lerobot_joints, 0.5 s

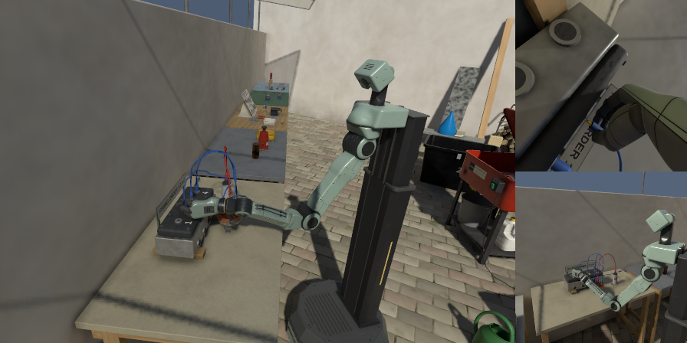R joints -7 29 88 -48 -39 -49, 850 -62 199, 53 -85 -2, 85 53 -3, 10, tips 19 40 149, 31 69 150, 9 69 150, -14 51 67. Torso joints 593. Base. Camera 887 1122 870, -26 -88 -40, -96 27 4
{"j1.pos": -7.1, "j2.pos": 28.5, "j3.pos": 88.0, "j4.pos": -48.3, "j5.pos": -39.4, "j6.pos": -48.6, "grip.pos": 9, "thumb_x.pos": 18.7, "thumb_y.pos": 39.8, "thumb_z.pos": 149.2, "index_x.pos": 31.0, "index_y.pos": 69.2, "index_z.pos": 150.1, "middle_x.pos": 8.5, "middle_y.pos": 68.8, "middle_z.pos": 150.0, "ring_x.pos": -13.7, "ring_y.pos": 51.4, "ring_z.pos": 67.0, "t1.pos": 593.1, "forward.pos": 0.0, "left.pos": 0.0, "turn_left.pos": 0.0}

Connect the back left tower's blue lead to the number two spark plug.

{"j1.pos": -7.1, "j2.pos": 28.9, "j3.pos": 87.4, "j4.pos": -48.0, "j5.pos": -39.6, "j6.pos": -48.5, "grip.pos": 0, "thumb_x.pos": 20.7, "thumb_y.pos": 62.7, "thumb_z.pos": 141.6, "index_x.pos": 29.0, "index_y.pos": 59.3, "index_z.pos": 147.1, "middle_x.pos": 7.4, "middle_y.pos": 57.3, "middle_z.pos": 144.4, "ring_x.pos": -13.7, "ring_y.pos": 51.4, "ring_z.pos": 67.0, "t1.pos": 593.1, "forward.pos": 0.0, "left.pos": 0.0, "turn_left.pos": 0.0}
